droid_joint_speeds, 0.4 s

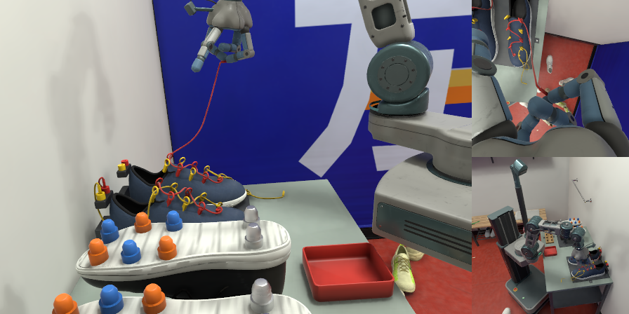R joints 9 -28 10 85 5 75 89, 619 100 330, 17 4 -98, 27 -96 1, 82, tips 0 -124 137, 7 0 129, 0 -23 98, -8 0 129. Torso joints 572. Base. Camera -122 708 433, 72 -60 -34, -66 -75 -7

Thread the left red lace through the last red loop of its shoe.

[0.00, 0.01, 0.00, -0.01, 0.00, 0.02, -0.01, 0.49, 0.000, 0.000, 0.000, 0.000, 0.000, 0.000, 0.000, 0.000, 0.000, 0.000, 0.000, 0.000, 0.000, 0.000, 0.000, 0.000]
